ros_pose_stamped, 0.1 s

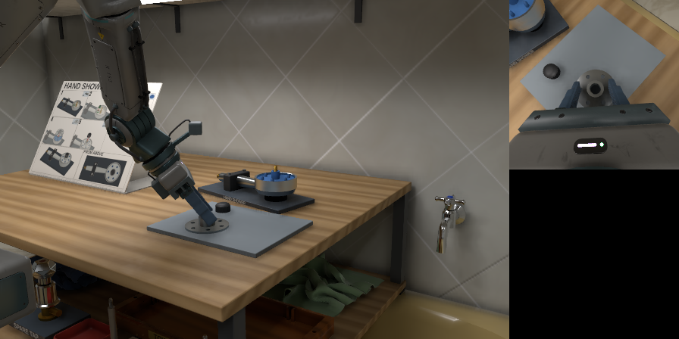R 495 -201 36, 40 -43 -81, -72 -69 1, 53. Base. Camera -238 -764 329, 83 51 -22, 52 -85 -2
pose: {position: {x: 0.4945, y: -0.2011, z: 0.0357}, orientation: {x: 0.875, y: -0.373, z: 0.284, w: 0.124}}
gripper: {position: 0.0529}
base: {forward: 0.0000, left: 0.0000, turn_left: 0.000}

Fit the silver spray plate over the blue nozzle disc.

pose: {position: {x: 0.4945, y: -0.2011, z: 0.0358}, orientation: {x: 0.875, y: -0.373, z: 0.284, w: 0.124}}
gripper: {position: 0.0189}
